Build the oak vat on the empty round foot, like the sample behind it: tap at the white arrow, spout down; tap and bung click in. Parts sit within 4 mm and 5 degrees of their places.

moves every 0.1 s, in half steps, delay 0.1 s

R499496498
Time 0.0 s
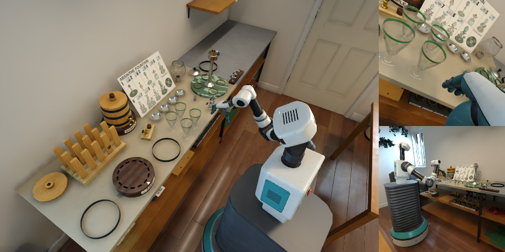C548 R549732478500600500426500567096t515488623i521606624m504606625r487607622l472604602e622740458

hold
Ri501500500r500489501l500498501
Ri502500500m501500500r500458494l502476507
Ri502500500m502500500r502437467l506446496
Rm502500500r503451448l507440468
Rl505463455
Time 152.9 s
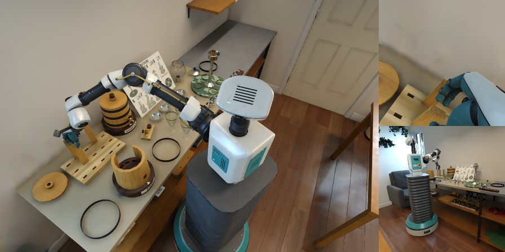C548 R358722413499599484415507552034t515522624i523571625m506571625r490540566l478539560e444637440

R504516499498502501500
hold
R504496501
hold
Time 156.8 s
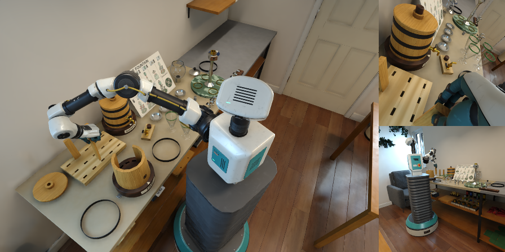C548 R384709411484599506567507574009t516535624i521559625m503559625r490540566l478539560e441631419

R538496493500562500500
R538496493500562500500
R536496495500562500500
R536496495498560501500
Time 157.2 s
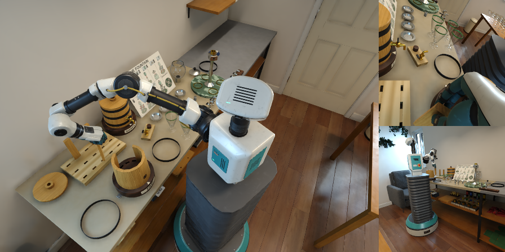C548 R392709410489599513594507533009t516535624i521559625m503559625r490540566l478539560e440633423

R536496493498560501500
R538496493500562500500
R536498493500562500500
R535496492500560500500
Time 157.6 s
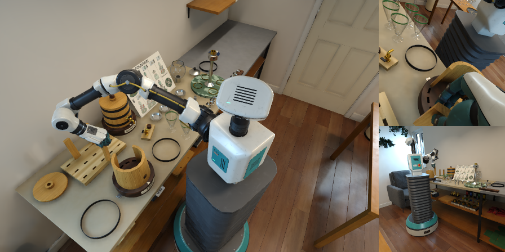C548 R399709409495599516599507490009t516535624i521559625m503559625r490540566l478539560e442634433

R533496490500558500500
R533496490500552500500
R534496488500536500500
R535496485498520501500
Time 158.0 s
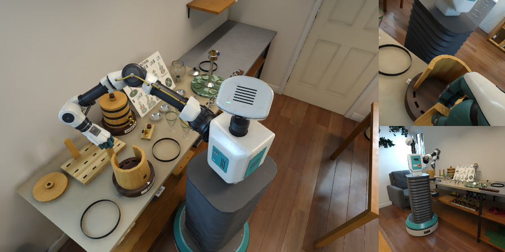C548 R406709407501599517588507453009t516535624i521559625m503559625r490540566l478539560e446636444

R524496489
hold
R504496499500500500500
hold
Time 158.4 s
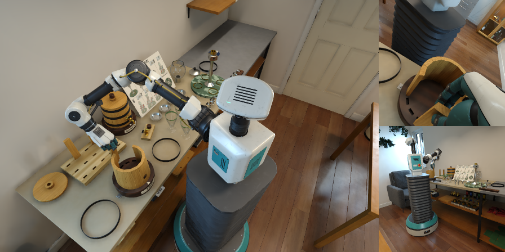C548 R409709405502599516585507449009t516535624i521559625m503559625r490540566l478539560e447636446

R504498501
R509506502499494498500
R515514500497490497500
R517516495497492497500
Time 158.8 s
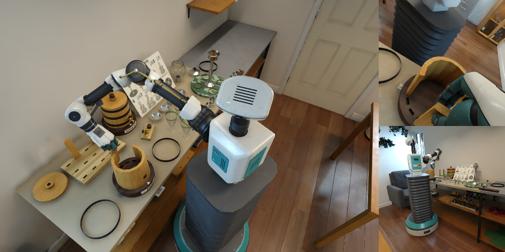C548 R410710405502599516586506450009t516535624i521559625m503559625r490540566l478539560e447636446

R517514488
R514510490499500498500
R510510491
R505510496
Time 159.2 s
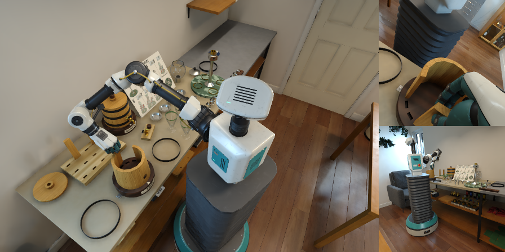C548 R412714404504599515588504452009t516535624i521559625m503559625r490540566l478539560e446637445

R504510499
R504510501
R504508501
hold
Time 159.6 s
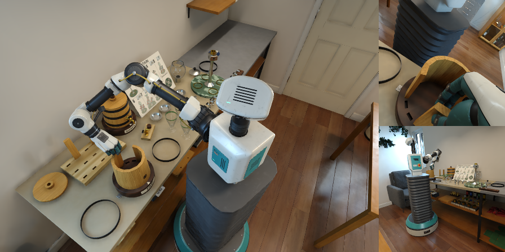C548 R413716403504599515588504452009t516535624i521559625m503559625r490540566l478539560e446638445

R504498499
hold
hold
R504502499502500501500
R507510496503500503500
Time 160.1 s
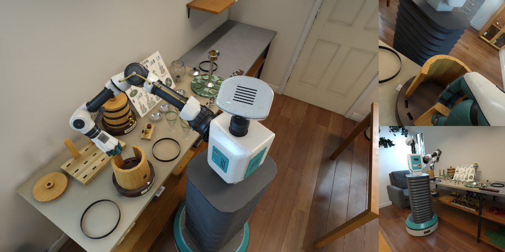C548 R413717403504599515588504452009t516535624i521559625m503559625r490540566l478539560e445638445

R509512495504500505500
R509510495504500505500
R507504496
hold
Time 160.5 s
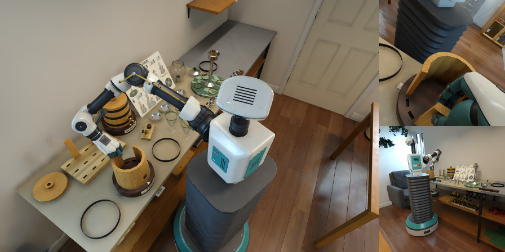C548 R414720402501598518588507453009t516535624i521559625m503559625r490540566l478539560e445638444

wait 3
Rt499501500i500499500m501500500
R504494501t499500500m500499500
R504480499499500502500t500499500i500501500m500501500
R504462493497498505500t500498500i500503500m499503500
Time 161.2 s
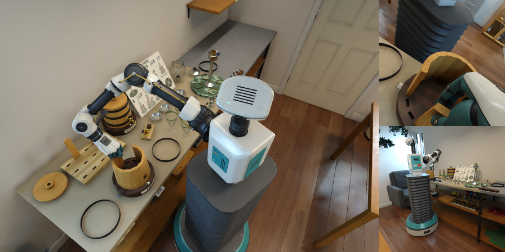C548 R414719402501598517588508452012t515533625i521560626m504560625r490540566l478539560e446638445

R506448473487496512500t500496500i499505500m499505500
R508448452479496521500t500489499i501511500m501510500
R513454431469496530500t500491500i502508500m502509500
R516460420463494536500t500494500i503505500m503506500
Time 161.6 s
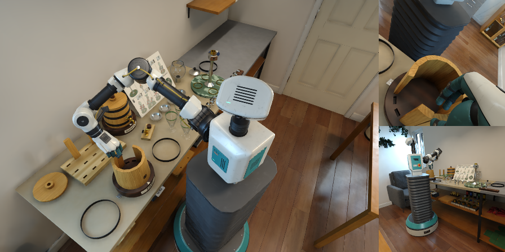C548 R414711395490599507588512453027t515526624i521568625m504567625r490540566l478539560e449635448

R522460414459492537500
R525454415458494536500i501501500
R528448419460494533500
R528448427463494530500
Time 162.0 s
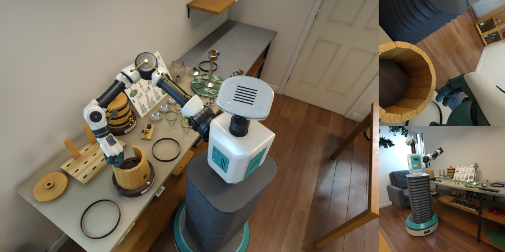C548 R417702377466592479585521452034t515522625i523571625m506571625r490540566l478539560e454634456

R524456442470494524500
R519466459477496515500
R510480478488498508500
R506492492
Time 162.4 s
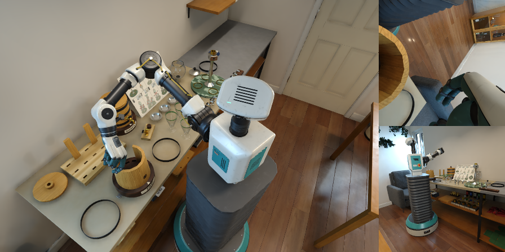C548 R421694366454580461584525451034t515522625i523571625m506571625r490540566l478539560e458635461

hold
hold
hold
hold
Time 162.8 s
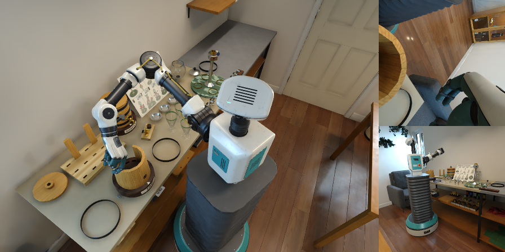C548 R421694366454580461584525451034t515522625i523571625m506571625r490540566l478539560e458635461

R501498498
hold
R499498498
hold
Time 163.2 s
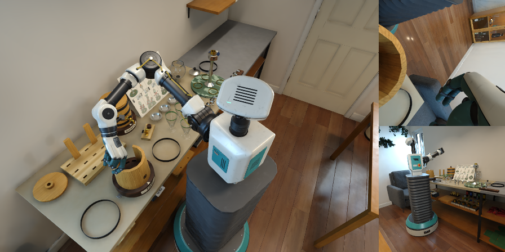C548 R421694366454580461584525451034t515522625i523571625m506571625r490540566l478539560e458635461

hold
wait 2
B501500496
B504502484
B508504466
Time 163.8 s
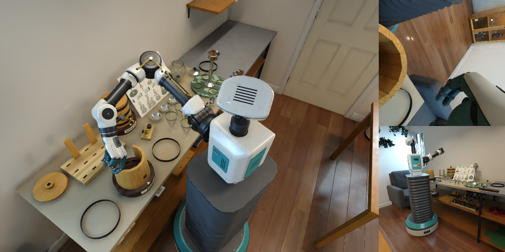C548 R421694366454580461583525451034t515522625i523571625m506571625r490540566l478539560e458635461

B512505450
B515506438
R501498498 B517507432
B517507431
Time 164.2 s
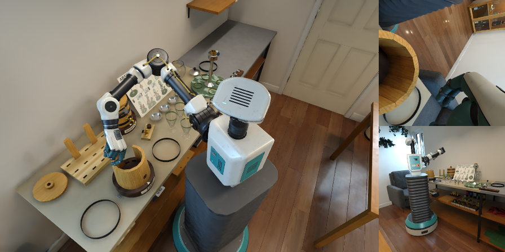C548 R418694378449580467577525441034t515522625i523571625m506571625r490540566l478539560e466635467

B515506437
B512505448
B509504462
B504502480
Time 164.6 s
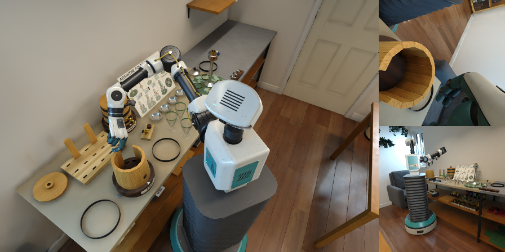C548 R416694396444580477565525428034t515522625i523571625m506571625r490540566l478539560e480635475

hold
hold
hold
hold
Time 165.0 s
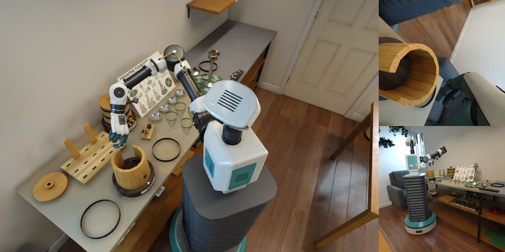C548 R417694399443580479562525425034t515522625i523571625m506571625r490540566l478539560e483635476

hold
hold
R501496498
R503494495498500499500
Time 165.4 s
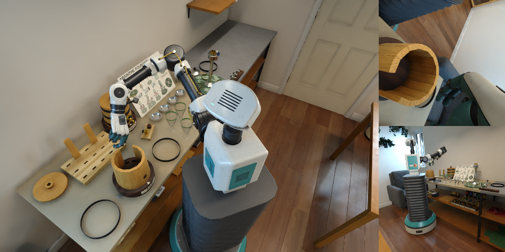C548 R417694399443580479562525425034t515522625i523571625m506571625r490540566l478539560e483635476

R502490493495500497500
R502486491495500497500
R501482489493502496500
R500480485491502497500
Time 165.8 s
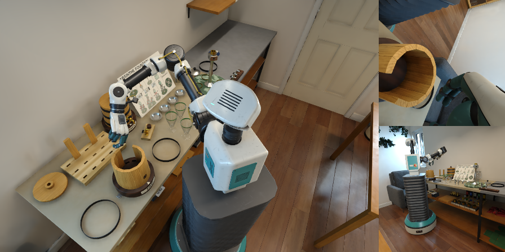C548 R417693398445580477562521425034t515522625i523571625m506571625r490540566l478539560e483634476

R499476484488502495500
R499472482486502494500
R499468482483502493500
R496464480481504493500
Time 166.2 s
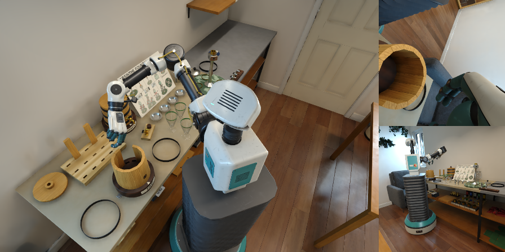C548 R416689395447580471562513423034t515522625i523571625m506571625r490540566l478539560e483634475

R494460479481504493500
R491456478479504492500
R489454478477506492500
R485450479474506491500
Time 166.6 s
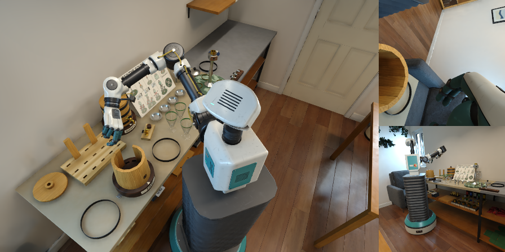C548 R415680390451578460560497420034t515522625i523571625m506571625r490540566l478539560e483631474

R483446480472508492500
R480442481470508492500
R476438484470510492500
R471436486469512493500
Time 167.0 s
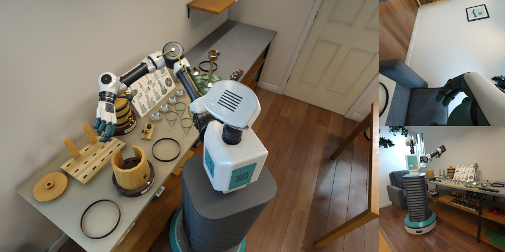C548 R411671387454573450555480419034t515522625i523571625m506571625r490540566l478539560e482630473

R467436489469512495500
R465434494467514495500
R460432499467516495500
R457432503465518494500
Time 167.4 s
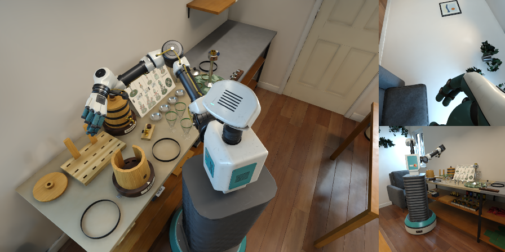C548 R403656384452562438545457422034t515522625i523571625m506571625r490540566l478539560e482626470

R454434508465518494500
R452434513465520496500
R451436517467522495500
R451440523467524495500
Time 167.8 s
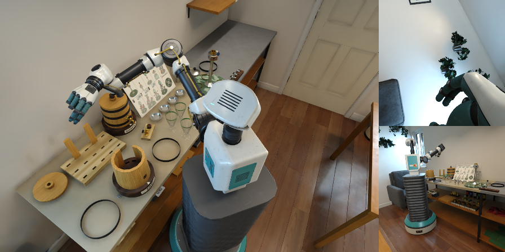C548 R393642386446548431533437430034t515522625i523571625m506571625r490540566l478539560e481623467

R448442528467524495500
R447446533467524495500
R448450536467526495500
R451456540469528495500
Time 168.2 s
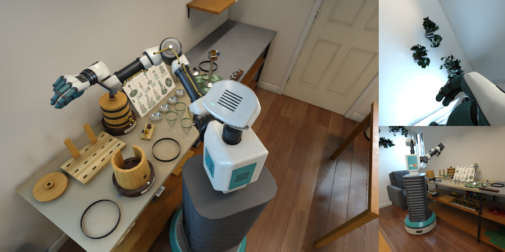C548 R381631393436535431520421442034t515522625i523571625m506571625r490540566l478539560e480620464

R453462544471528494500
R455466545471528494500
R458472548471528494500
R461476549473528494500
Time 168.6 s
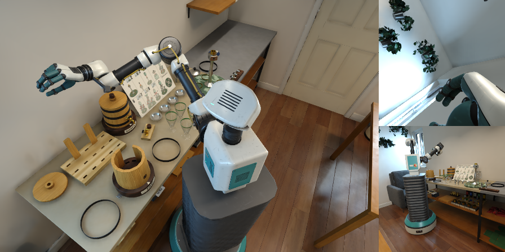C548 R372624401426525438507411455034t515522625i523571625m506571625r490540566l478539560e480619462

R463480549475528493500
R466484548477528492500
R470490547477528492500
R475494547479526492500
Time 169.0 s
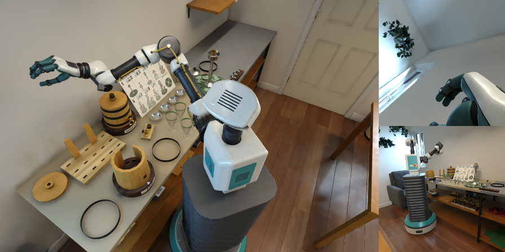C548 R363620412416519449496404472034t515522625i523571625m506571625r490540566l478539560e479616460

R478498544481526491500
R481500541481524491500
R484502538483522493500
R486504536483522493500
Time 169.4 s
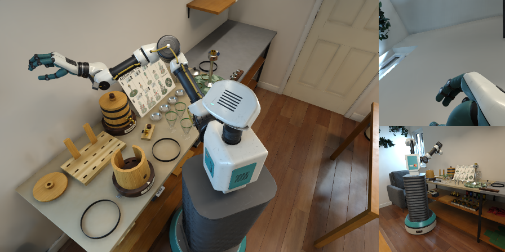C548 R357620422409517462486402488034t515522625i523571625m506571625r490540566l478539560e479614457

R489506533485520492500
R492508530485518492500
R494508527487516491500
R496506522489516493500
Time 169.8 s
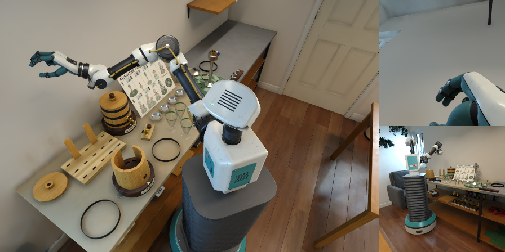C548 R354623431406519473479402503034t515522625i523571625m506571625r490540566l478539560e478613455

R498506520490514495500
R500506515492512494500
R500506513492510494500
R501502510494508495500
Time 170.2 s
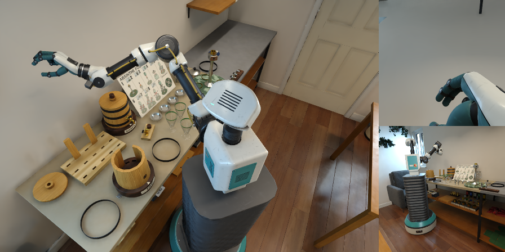C548 R352625435404522481475404512034t515522625i523571625m506571625r490540566l478539560e478612453

R502502508495506497500
R502500506
R502500501498502499500
hold
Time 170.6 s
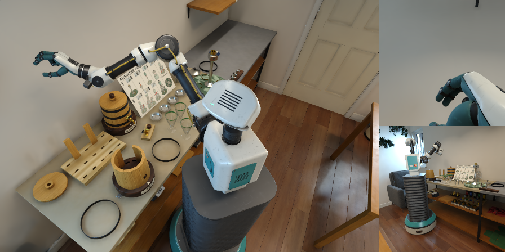C548 R352626437404523483474405516034t515522625i523571625m506571625r490540566l478539560e478611453

hold
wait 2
R504494499
hold
R506494498
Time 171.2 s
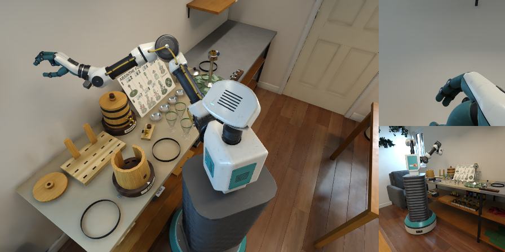C548 R352627437404524483474405517034t515522625i523571625m506571625r490540566l478539560e478611453

hold
hold
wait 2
R501496498500498500500
R497498497498494501500
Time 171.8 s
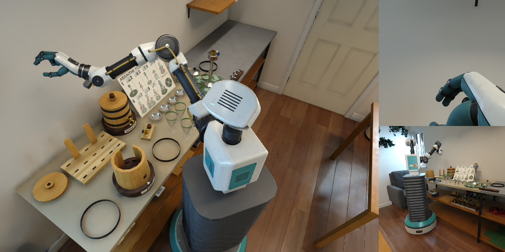C548 R352626437404524483474405517034t515522625i523571625m506571625r490540566l478539560e478611453

R494500493496490499500
R489504491493484498500
R486508488491480497500
R484514488490476495500
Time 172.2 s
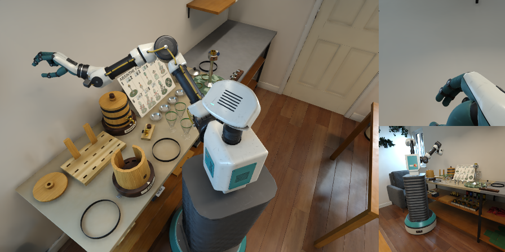C548 R350628435406524474471406518034t515522625i523571625m506571625r490540566l478539560e475613453

R483520486489474493500
R483526486488472489500
R483532486488472487500
R484536488488474483500
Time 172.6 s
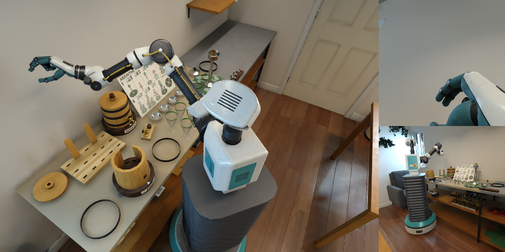C548 R346632433413526458463409519034t515522625i523571625m506571625r490540566l478539560e472617453

R486538489490476480500
R489540493491480478500
R494540493492484480500
R495536497494488481500
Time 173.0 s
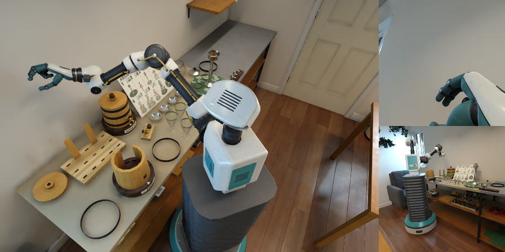C548 R343641430426534442448416517034t515522625i523571625m506571625r490540566l478539560e467622453

R497528497495490485500
R499520498496492487500
R501512498498496492500
hold
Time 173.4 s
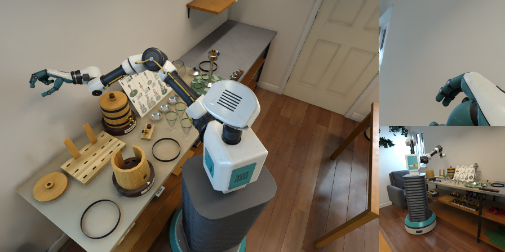C548 R342649430436541435436425516034t515522625i523571625m506571625r490540566l478539560e464626454

hold
R504494499500500500500
hold
R504496499
